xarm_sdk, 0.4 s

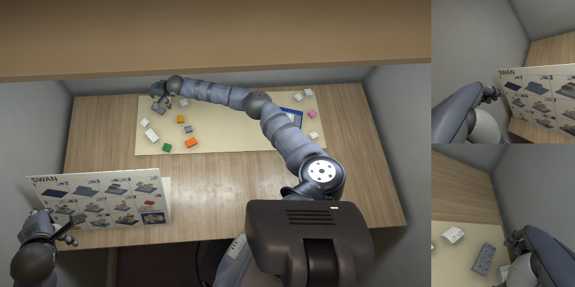R 741 -213 74, -1 0 -100, 99 13 -1, 54, tips 15 -1 125, 15 94 125, 6 43 74, -10 40 66, -21 39 60. L 503 314 340, 0 0 -100, -100 0 0, 96, tips 15 12 123, 21 -106 124, 4 -106 125, -13 -107 122, -28 -104 102. Camera 167 85 1098, 24 -29 -93, -74 -68 2
right.set_servo_cartesian([740.8, -212.8, 74.4, -179.6, 0.1, 97.5])
right.set_gripper_position(479)
right.move_thumb(14.6, -0.6, 124.5)
right.move_index(14.7, 93.9, 125.2)
right.move_middle(6.3, 43.1, 74.3)
right.move_ring(-9.9, 40.2, 65.8)
right.move_little(-20.9, 39.2, 59.5)
left.set_servo_cartesian([503.2, 313.9, 339.7, 180.0, 0.0, -90.0])
left.set_gripper_position(850)
left.move_thumb(15.0, 12.0, 123.1)
left.move_index(21.1, -105.6, 124.2)
left.move_middle(4.0, -106.2, 125.3)
left.move_ring(-12.6, -106.9, 121.5)
left.move_little(-28.2, -104.4, 102.2)

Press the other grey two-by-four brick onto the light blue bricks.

right.set_servo_cartesian([755.5, -203.1, 63.8, -180.0, -0.2, 100.0])
right.set_gripper_position(482)
right.move_thumb(14.6, -0.8, 124.5)
right.move_index(14.7, 94.1, 125.2)
right.move_ring(-10.0, 40.2, 66.0)
right.move_little(-21.4, 39.2, 58.8)
left.set_servo_cartesian([502.7, 313.7, 340.0, 180.0, 0.0, -90.0])
